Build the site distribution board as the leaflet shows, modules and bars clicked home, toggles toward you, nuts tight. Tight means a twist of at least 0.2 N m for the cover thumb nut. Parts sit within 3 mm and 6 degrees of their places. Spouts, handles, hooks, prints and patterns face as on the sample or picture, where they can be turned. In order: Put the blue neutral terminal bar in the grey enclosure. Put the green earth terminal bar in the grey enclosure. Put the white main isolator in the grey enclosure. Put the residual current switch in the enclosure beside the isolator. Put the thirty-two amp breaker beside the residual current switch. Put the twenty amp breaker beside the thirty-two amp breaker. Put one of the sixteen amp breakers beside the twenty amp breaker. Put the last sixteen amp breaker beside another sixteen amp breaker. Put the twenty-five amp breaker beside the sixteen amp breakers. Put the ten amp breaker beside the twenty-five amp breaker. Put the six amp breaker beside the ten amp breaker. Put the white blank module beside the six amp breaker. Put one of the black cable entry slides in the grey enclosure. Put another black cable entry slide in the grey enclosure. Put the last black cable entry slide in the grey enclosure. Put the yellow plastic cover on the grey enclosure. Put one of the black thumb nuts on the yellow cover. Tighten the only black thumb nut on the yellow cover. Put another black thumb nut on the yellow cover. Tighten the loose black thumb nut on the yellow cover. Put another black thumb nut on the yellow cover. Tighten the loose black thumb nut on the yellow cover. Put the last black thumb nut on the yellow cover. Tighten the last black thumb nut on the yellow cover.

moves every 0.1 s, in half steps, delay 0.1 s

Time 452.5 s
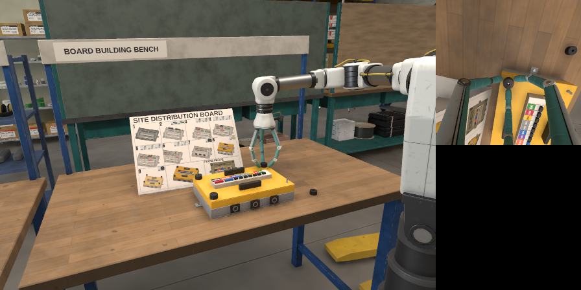C517 R546606519500600500522500402031t500478700i519511700m481511700e633525533

R500498497500348500500
R500496497500348500500e504494501
R500496497500348500500
R500496497500348500500
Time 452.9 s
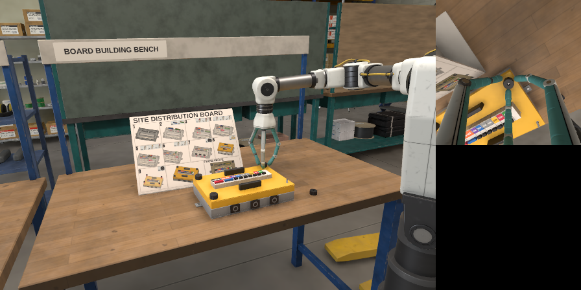C517 R546606519500600500586500450032t500477700i519511699m480511700e633525533

R501498498502348501500
R501498498502348501500
R501498498500348500500
R500498497500348500500e504496501
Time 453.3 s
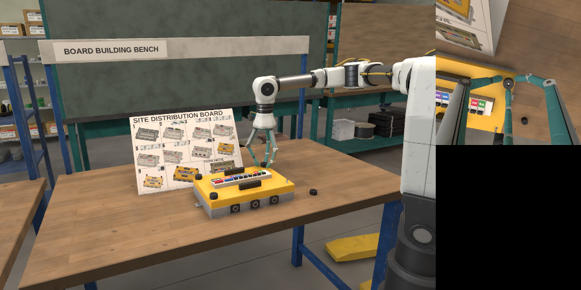C517 R546606520500600500596500528032t500477700i519511699m480511700e633525533

R500498497500350500500
R500498497500350500500
R501496496500348500500
R501496496500348500500
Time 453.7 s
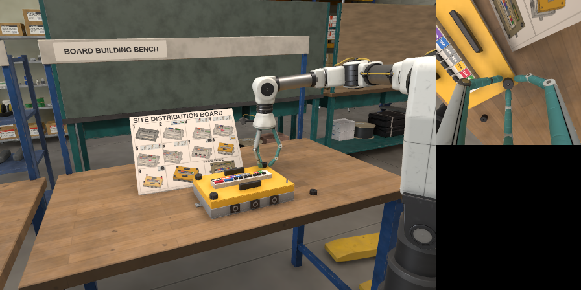C517 R546606520500600500545500589032t500477700i519511699m480511700e633524533

R500496497500348500500
R500498497500348500500e504496501
R500498497500348500500
R500498497500352500500
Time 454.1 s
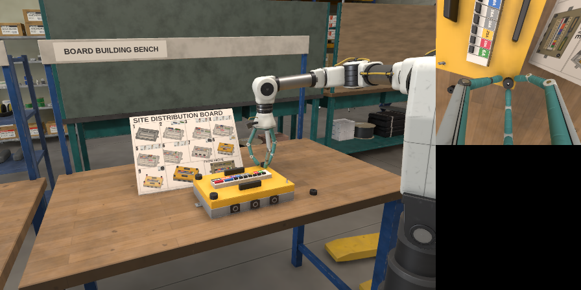C517 R546606520500600500466500594032t500477700i519511699m480511700e633524533

R500498497500368500500
R500498497500386500500
R500498497500402500500
R501498496500414500500
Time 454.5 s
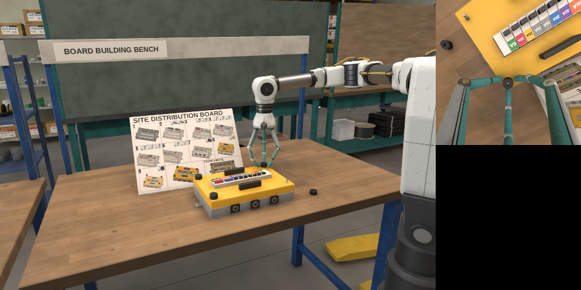C517 R546606520500600500415500553032t500477700i519511699m480511700e633524533

R501498496500438500500
hold
R501496498
hold
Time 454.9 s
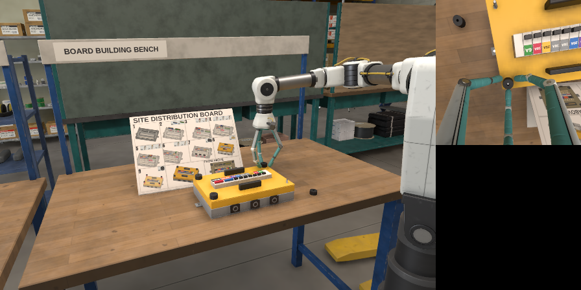C517 R546606519500600500404500529032t500477700i519511699m480511700e633524533

hold
hold
R500498497500504500500t500504500i498499500m503498500
R500498497500508500500t500506500i496498500m505497500
R500498497500514500500t500506500i496498500m505497500
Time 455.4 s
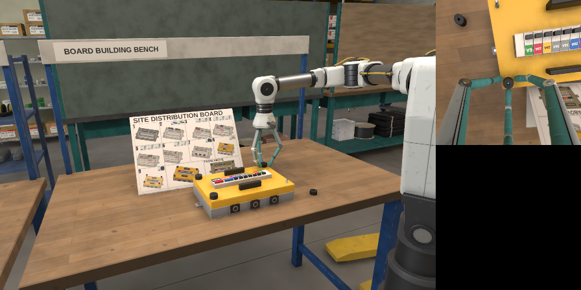C517 R546606520500600499405500530026t500481700i517510699m483509700e633524533

R500498497500520500500t500502500i496498500m505497500
R500498497500540500500t500500499i500499500m505497499
R500498497500564500500t500506498i495497498m506497498e500496500
R501498496500596500500t500513496i487494495m512493495
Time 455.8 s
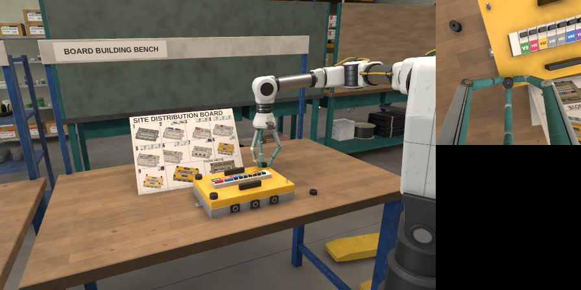C517 R546606520500600499412501547022t500482699i516508699m487509700e633524533

R501496496500620500500t500514496i485493495m514490494
R501496496500636500500m513489494
R500496497501644498500i487492495
R498496496501648498500m513488494
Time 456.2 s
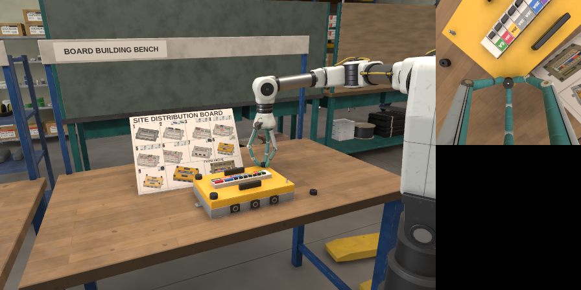C517 R546606520500600499460501592019t500484699i514509699m487509699e633524533

R498496496501648498500m512488494
R498496496502650501500e504498501
R500496497502650501500t500513496i486492495m514487494
R500496497502650501500t500515495i484490494m516486492
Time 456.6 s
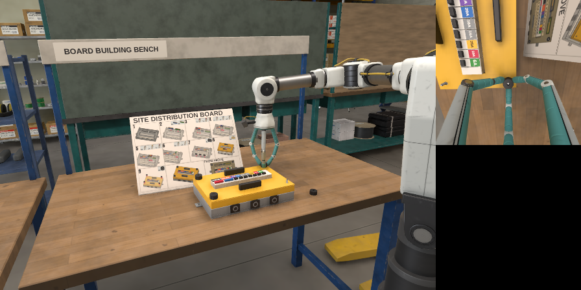C517 R546606520500600500538500592019t500484699i514509699m487509700e633524533

R500496497500650500500t500517494i482489493m518485491
R500496497500648500500m519484491
R500496497500648500500i482488492
R500496497502648501500e500500500
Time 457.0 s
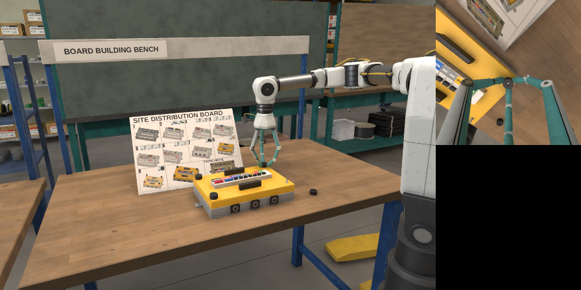C517 R546606520500600499593500537019t500484699i513509699m487508699e633525533

R500496497502650501500
R500496497500650500500
R498496499500650500500
R498496499500650500500
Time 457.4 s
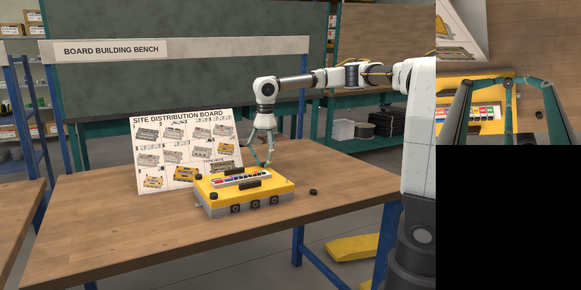C517 R546606519499600500591500459019t500484699i514509699m487509699e634525533

R498496499501650498500e500500500
R500496497501650498500m518483490
R500496497500650500500
R500496497500648500500
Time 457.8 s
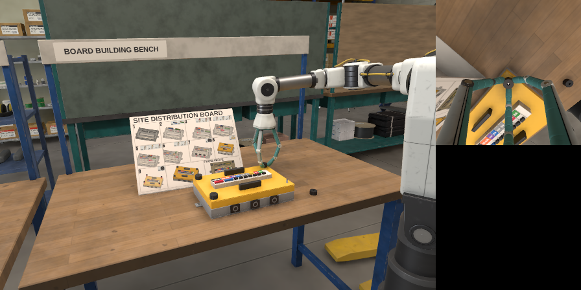C517 R546606519500600500534500406019t500484699i514509699m487508699e633525533

R500496497500648500500
R500496497500650500500e500500500
R500494497500646500500t500511496i488492495m511486494
R501494498500630500500t500512497
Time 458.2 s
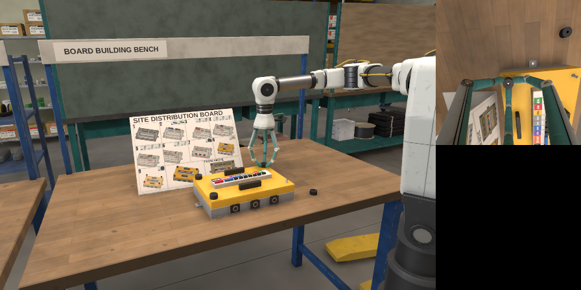C517 R546606519500600500456500410019t500484699i514508699m487508699e633526533

R501494498500612500500
R501496498500598500500t500513496
R501496498500586500500t500514496i487491495m513486494
R501496498500562500500t500515495i485490494m515485493
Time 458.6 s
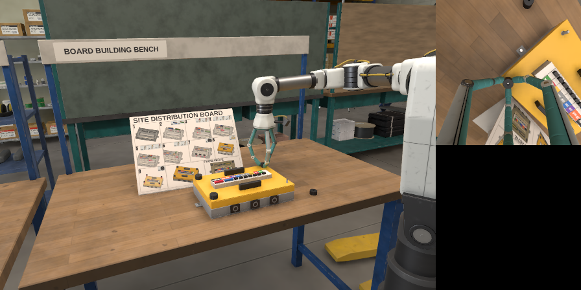C517 R546606519500600500414500448019t500483699i514508699m487508699e633526533

Rt500513496i489492496m512487494
hold
hold
hold
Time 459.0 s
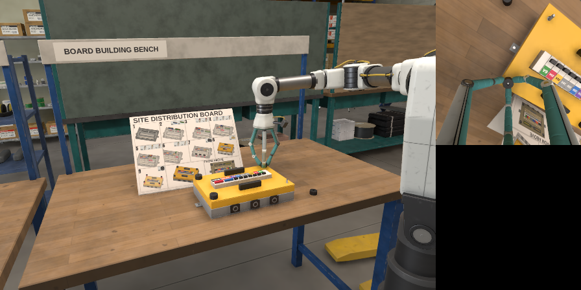C517 R546606520500600500408500462019t500483699i514508699m487508699e633526533

hold
R500496497500494500500t500510497i491494497m509490496
R500496497500486500500t500503499i497498499m503496499
R500496497500468500500t500499500i501500500m499500500
R500496497500448500500t500499500i501500500m499501500
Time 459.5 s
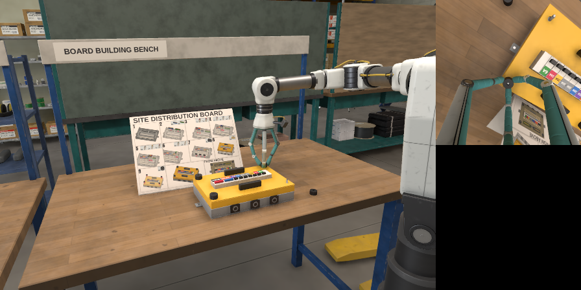C517 R546606520500600500409500458021t500483700i515509699m486508700e633526533

R501496498500414500500t500498500i502500500m499501500
R501498496502384501500t500498500i502500500m498501500e504494501
R501498496502364501500t500496500i503501500m497502500
R501498496502354501500t500497500m496502500
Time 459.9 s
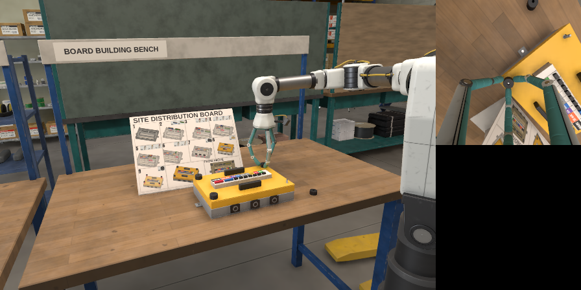C517 R546606520500600500437500422026t500480700i517510699m484509700e633526533

R501498496501350498500
R500498497501348498500
R500498497500348500500
R500498497500348500500e504496501
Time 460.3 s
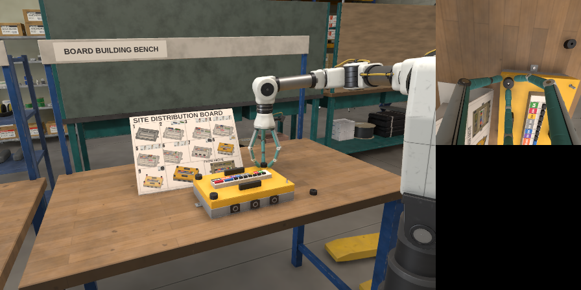C517 R546606520500600500512500401032t500477700i519511700m481511700e633526533

R501498498500350500500
R501496498500348500500
R500496497500348500500
R500496497500348500500
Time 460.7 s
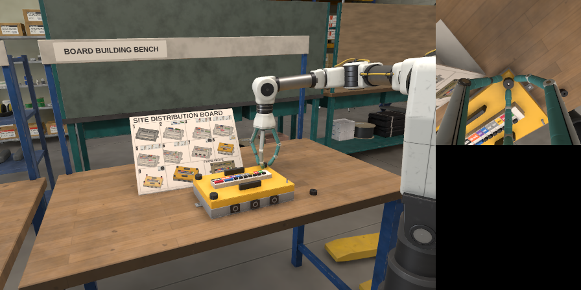C517 R546606520500600500581500441032t500477700i519511700m481511700e633525533

R500498497500348500500
R500498497500348500500e504496501
R501498496500348500500
R500498497500348500500
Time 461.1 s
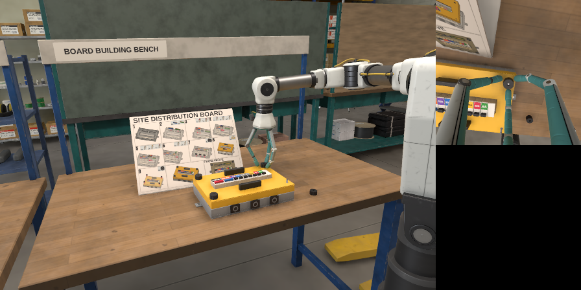C517 R546606520500600500598500518032t500477700i519511700m481511700e633525533

R500498497500350500500
R500498497499350502500
R500496497499348502500e504494501
R501496498499348502500
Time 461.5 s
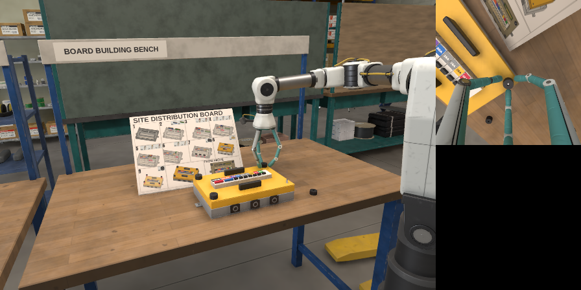C517 R546606520500600500554500584032t500477700i519511700m481511700e633524533

R501496498500348500500
R501498496500348500500
R501498496500348500500
R501498496500352500500
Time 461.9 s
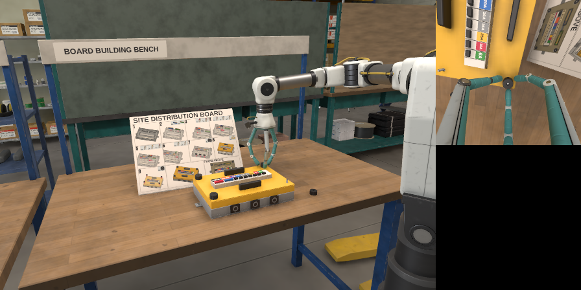C517 R546606520500600499476501597032t500477700i519511700m481511700e633524533

R500498497500368500500
R500498497500386500500
R500498497500402500500
R500498497500414500500e500494500
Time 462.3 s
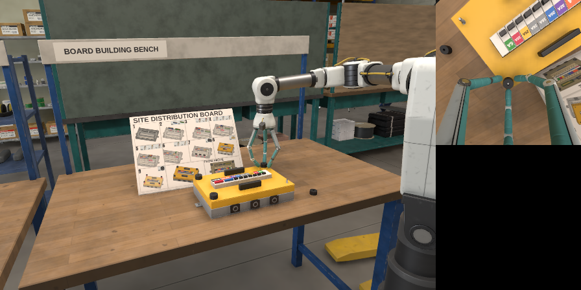C517 R546606520500600499419501558032t500477700i519511700m481511700e633524533

R500498497500438500500
R500496497
R501498496500484500500
hold
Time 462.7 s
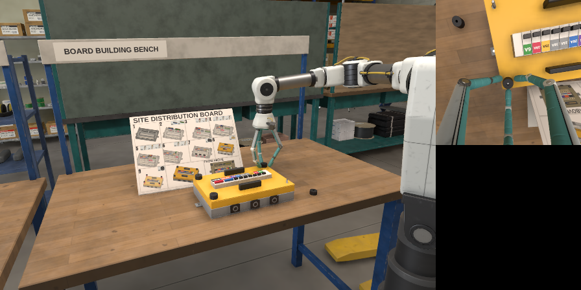C517 R546606520500600499404501529032t500477700i519511700m481511700e633523533

hold
hold
R501496498502504501500t500503500i498499500m503498500
R501496498502510501500t500505500i496498500m505497500
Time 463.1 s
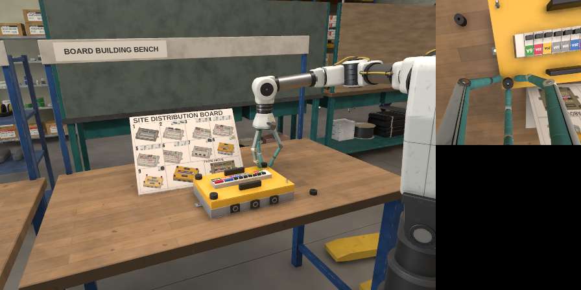C517 R546606519500600499404500528031t500478700i519511700m481511700e633523533

R500496497500516500500t500505500i496498500m505497500
R500498497500522500500t500505500i496497500m505497500
R500498497500540500500t500501500i499500500m501499500
R500498497500564500500t500509497i489494496m512493495
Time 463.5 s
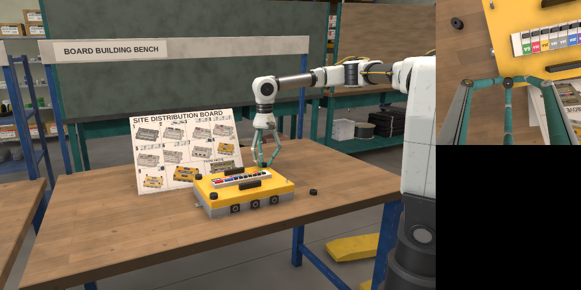C517 R546606520500600500408500539022t500482700i516509700m485509700e633523533

R500498497500596500500t500519492i477488490m523486489
R501498496500622500500t500522491i474485488m526483487
R501496496500640500500t500521492i475486489
R500496497500648500500i475485489m525482488
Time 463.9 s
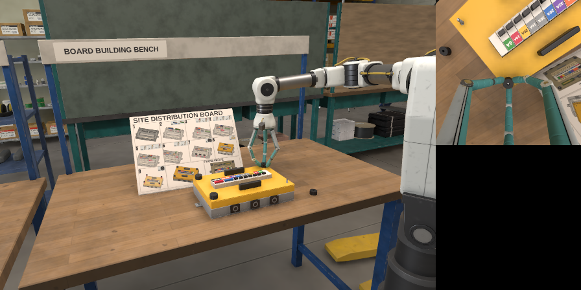C517 R546606520500600499444500583018t500484698i513508699m488509699e633524533

R500496497500652500500e500500500
R498496496500652500500t500521492i474484488m525481487
R498496496500652500500
R498496496500652500500t500523491i473484487m526480486
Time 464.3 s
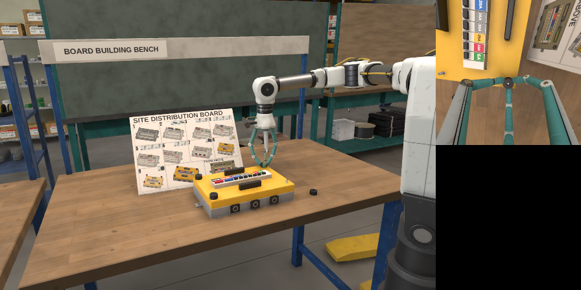C517 R546606520500600499522501598018t500484698i513508699m488509699e633524533

R500496497500652500500t500524491i472483487m528479485
R500496497500652500500e500500500
R500496497500652500500t500523491m528478485
R500496497500652500500
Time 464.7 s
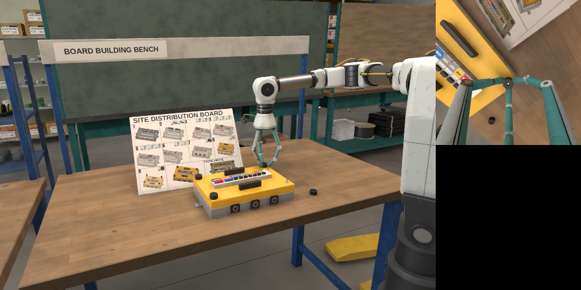C517 R546606520500600499586500551018t500484698i513509699m488509699e633524533

R498496496500652500500
R498496496501652498500
R498496499501652498500
R498496499501652498500i473482486e500500500
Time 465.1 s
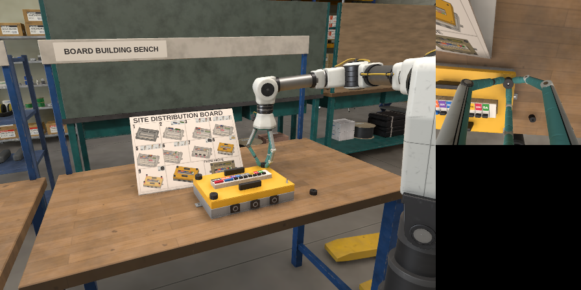C517 R546606519500600500596500472018t500484698i513509699m488509699e633525533

R498496499502654501500
R498494499502654501500
R498494499502652501500m527477485
R498494499500650500500
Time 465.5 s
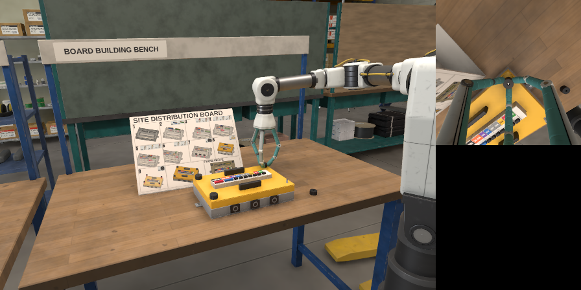C517 R546606519500600500545500411018t500484698i513509699m488509699e633525533

R498496499500632500500
R500496497500614500500e500498500
R501494498500600500500
R501494498500592500500
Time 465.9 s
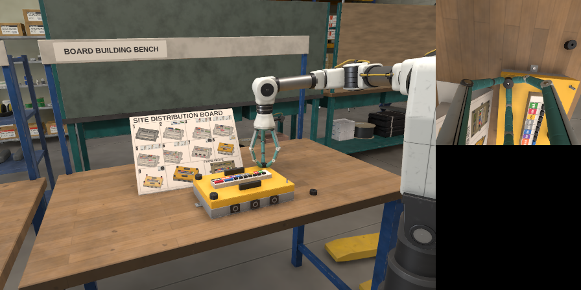C517 R546606519500600500481500402018t500484698i513508699m488509699e633525533

R501494498500590500500m526476485
R501494498501588498500
R501494498501588498500
R501494498501588498500i471484486m524474485
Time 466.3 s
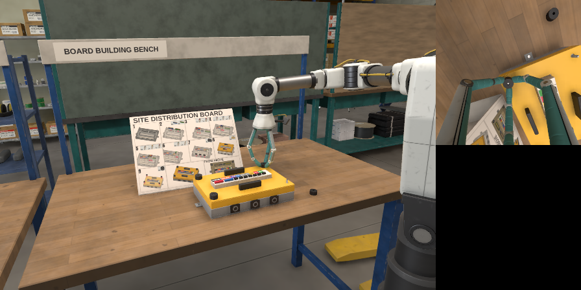C517 R545606519500600500438500422018t500484698i515506699m489509699e633526533

R502494497500588500500
R502494497500584500500i468487486m521473486
R504494495500562500500
R504494495i467490486m519471486
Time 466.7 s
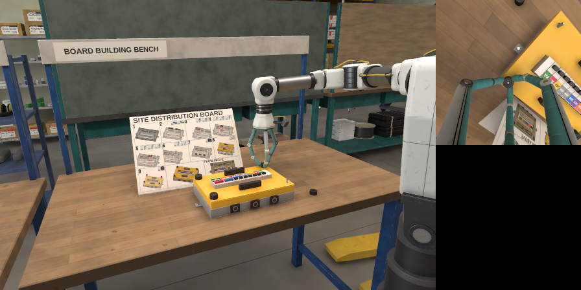C517 R545606520500600500410500456018t500483699i516504699m491510699e633527533

hold
Ri467491486m518469486
R501496496500498500500
Ri466492486m518468485
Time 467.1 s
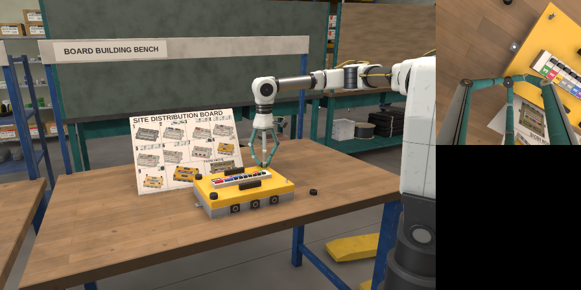C517 R545606520500600500408500461018t500483699i516504699m491510699e633527533

hold
Rt501524491i466494486m517467485
hold
Rt500514496i481495494m511482493
Rt500501500i498499500m501498500
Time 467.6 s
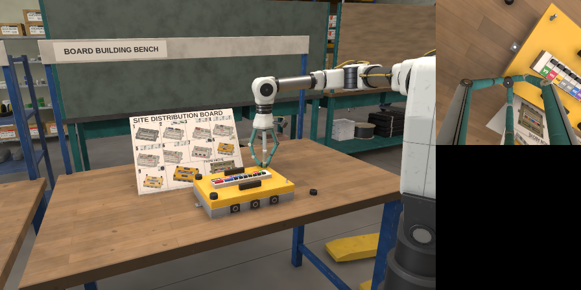C517 R545606520500600500409500459021t500482699i518505699m490511699e633527533

Rt500499500i501500500m499500500
Rt500499500i501501500m498500500
Rt500499499i501501499m498500499
Rt500498499i502502499m498500499
Rt500497500i502502500m498500500
Rt500498500
Rt500501500
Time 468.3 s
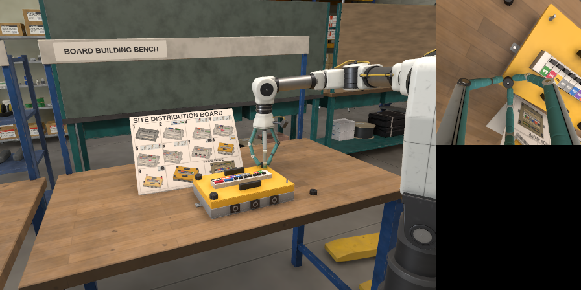C517 R545606520500600500408500460028t500478699i520507699m487512699e633527533

Rt500501500i500502500m496500500
Rt500500501i500503501m495500501
Rt500499501m495500501
Ri500502500
Rt500499500
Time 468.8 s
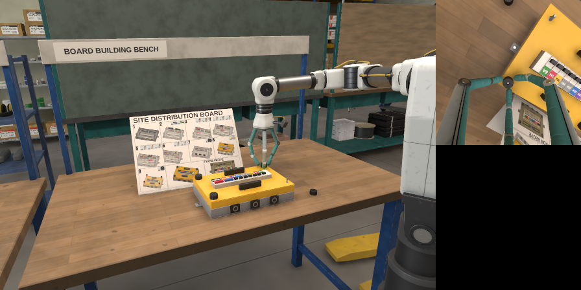C517 R545606520500600500408500460032t500478699i520511699m481512700e633527533

Rm499499500
R500492497
R500480497
R502460497
R505434494500498500500
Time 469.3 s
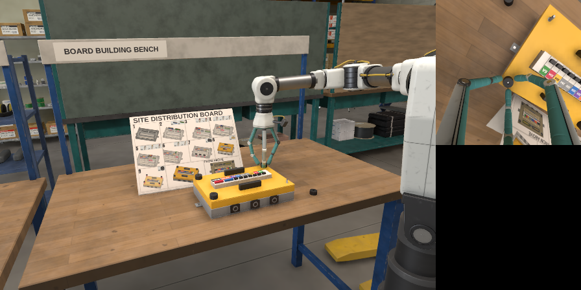C517 R545604520500600500408500460032t500477699i520511699m481511700e633526533

R516418487500494500500
R534416473500486500500
R556434455500476500500
R584466436500464500500
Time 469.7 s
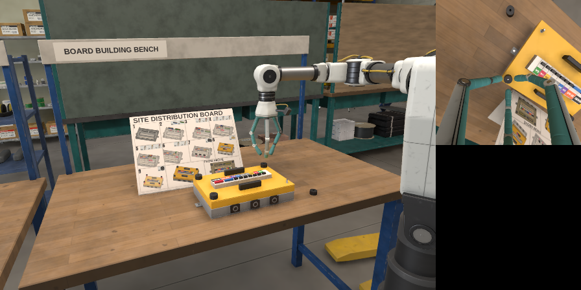C517 R549592517500600500411500454032t500477699i520511699m481511700e637521534

R603500421501456498500
R614530414501452498500
R617554411501450498500e591516498
R613572413498452499500
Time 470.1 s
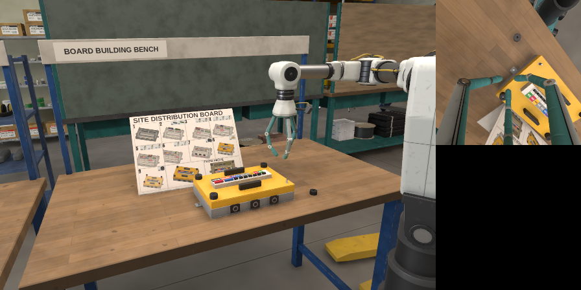C517 R566595505500600501425500434032t500477699i520511699m481511700e649522534

R606582418498454499500
R594582427498460499500
R577570439498468499500
R556552452500476500500
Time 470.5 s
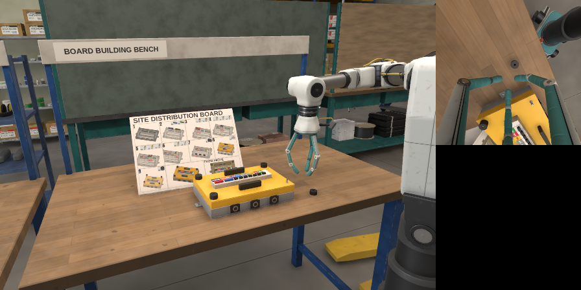C517 R581608493500600500442500419032t500477699i520511699m481511700e660527533

R538534469500484500500
hold
hold
hold
